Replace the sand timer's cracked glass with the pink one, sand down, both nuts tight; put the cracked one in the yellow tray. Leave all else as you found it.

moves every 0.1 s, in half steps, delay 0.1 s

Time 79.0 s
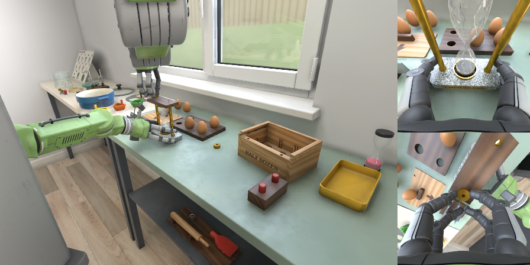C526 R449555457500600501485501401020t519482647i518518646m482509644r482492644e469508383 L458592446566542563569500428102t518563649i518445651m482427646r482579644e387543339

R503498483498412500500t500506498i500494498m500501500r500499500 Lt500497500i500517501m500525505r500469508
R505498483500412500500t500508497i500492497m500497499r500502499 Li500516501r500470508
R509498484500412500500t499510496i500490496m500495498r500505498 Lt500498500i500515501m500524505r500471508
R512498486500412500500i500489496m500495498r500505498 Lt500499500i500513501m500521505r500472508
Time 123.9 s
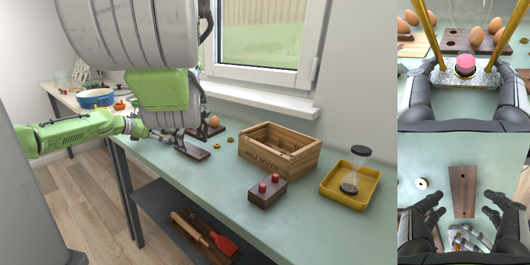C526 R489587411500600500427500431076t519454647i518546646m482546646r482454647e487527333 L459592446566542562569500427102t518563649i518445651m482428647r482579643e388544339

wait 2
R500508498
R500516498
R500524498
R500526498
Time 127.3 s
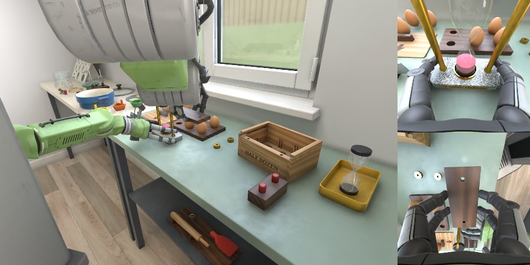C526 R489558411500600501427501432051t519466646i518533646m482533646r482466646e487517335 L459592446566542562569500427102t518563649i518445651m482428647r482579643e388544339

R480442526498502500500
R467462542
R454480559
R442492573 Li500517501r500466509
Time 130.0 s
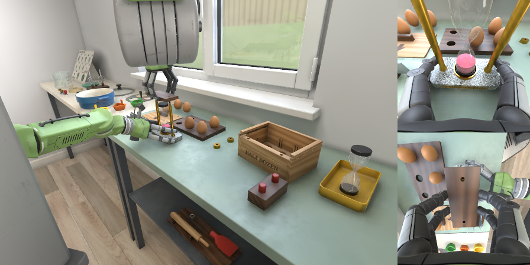C526 R461554447500600500425500434051t519466646i518533646m482533646r482466646e476505373 L458592446566542562569500427102t518563649i518445651m482428646r482579643e388543339

R502504498
hold
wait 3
R504498497
R504504497
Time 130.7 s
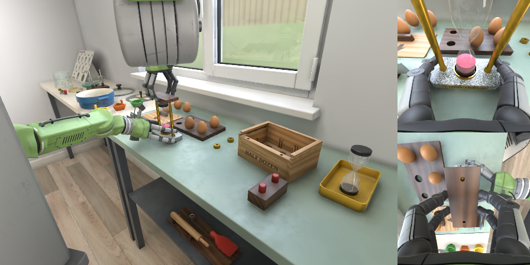C526 R462555447500600500425500434051t519466646i518533646m482533646r482466646e476506373 L459592446566542562569500427102t518563649i518445651m482428646r482579643e388543339

R502508498
R502512498
R502510498
R502506498
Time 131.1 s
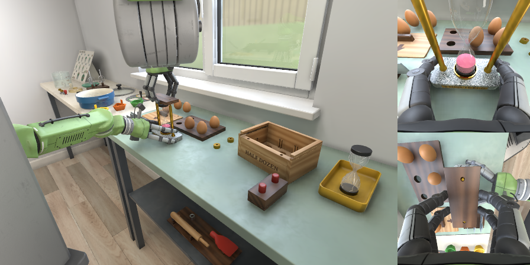C526 R462557447500600500425500434051t519466646i518533646m482533646r482466646e476507372 L459592446566542562569500427102t518563649i518445651m482428646r482579643e388543339

hold
hold
R499504496
hold
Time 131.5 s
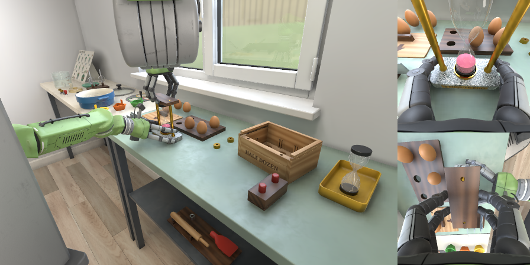C526 R462557447500600500425500434051t519466646i518533646m482533646r482467646e477507372 L459592446566542562569500427102t518563649i518445651m482428646r482579643e388543339

R499508496
R499510496
R499512496
R501514496i500485497m500484496r500516497
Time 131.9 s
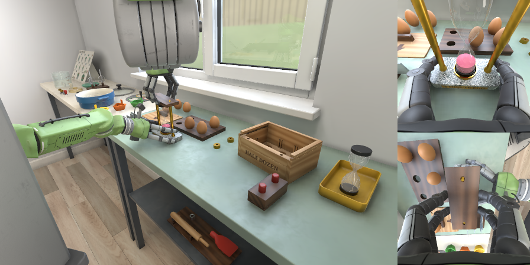C526 R462558447499600501425500434051t519466646i518533646m482533646r482466646e477508372 L459592446566542562569500427102t518563649i518445651m482428646r482579643e388543339

R501512496
hold
Ri500484496m500483496
hold
Rt499511498i500483496r500517496
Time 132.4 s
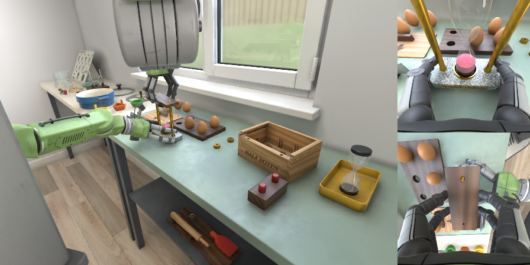C526 R462559447500600501425500434051t519466646i518533646m482533646r482466646e477508372 L459592446566542562569500427102t518563649i518445651m482427646r482579644e388543339

Rm500483496r500518496
Rt500509498i500487497m500486497r500514497
Rt500503499i500496499m500495499r500505499
Rt501499500i500501500m500501500r500499500
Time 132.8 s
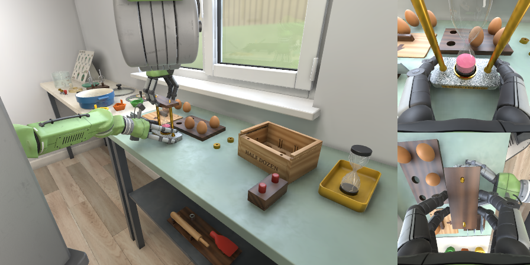C526 R462560447500600500425500434051t518466646i518533646m482533646r482466646e476508372 L459592446566542562569500427102t518563649i518445651m482428646r482579643e388543339

Rt500499500i500501500m500501500r500499500
Rt500498500i500501500m500501500r500498500
Rt500498500i500502500m500502500r500498500
Rt500495500i500506500m500506500r500494500
Rt500494500i500508500m500507500r500493500
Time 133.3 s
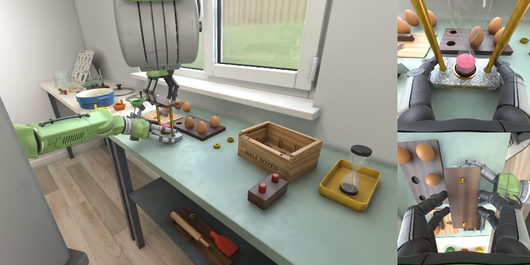C526 R462560447500600500425500434056t519463646i518535646m482535646r482464646e476509372 L459592446566542562569500427102t518563649i518445651m482427646r482579644e388543339

Ri500506501m500506501r500495500 Lm500524506
hold
hold
hold
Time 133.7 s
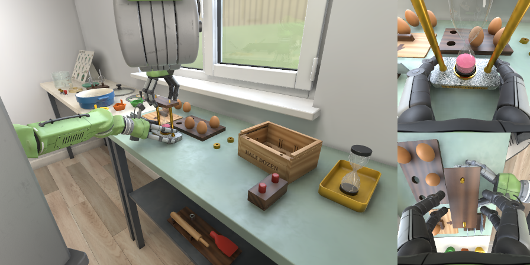C526 R462560447500600500425500434069t519457646i518543647m482543647r482458646e476509372 L458592446566542562569500427102t518563649i518445651m482427646r482579644e388543339

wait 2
R500490498
R500478498
R500460498
R501450496t500503500i500497500m500497500r500503500
R511456492t500509500i500492500m500492500r500509500
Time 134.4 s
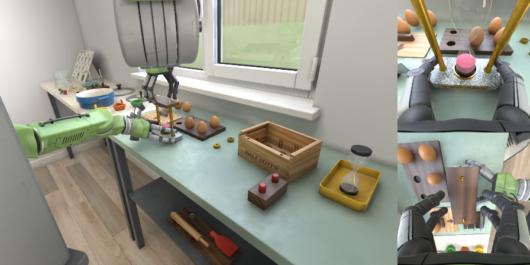C526 R462556447500600500425500434069t519457646i518543647m482543647r482458646e476507372 L458592446566542562569500427102t518563649i518445651m482427646r482579644e388543339

R524470486t500512500i500488500m500488500r500512500
R544486476500498500500t500512500i500488500m500488500r500512500
R563494468t500503500i500494499m500494499r500505499
R582500459t500514497i500479495m500479495r500521495
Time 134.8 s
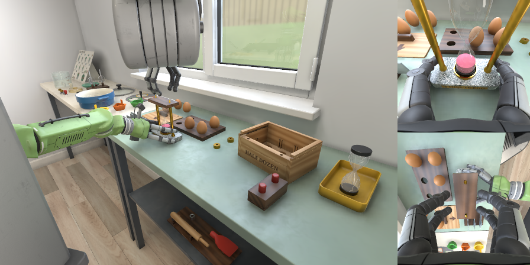C526 R466549445500600500425500434047t519469646i518532647m482532647r482468647e479504370 L458592446566542562569500427102t518563649i518445651m482427646r482579644e388543339

R595498453t500502500i500497500m500497500r500503500
R601500450t500511498i500486497m500486497r500514497
R603500449500498498500t500496502i500507502m500506502r500493502
R599504450
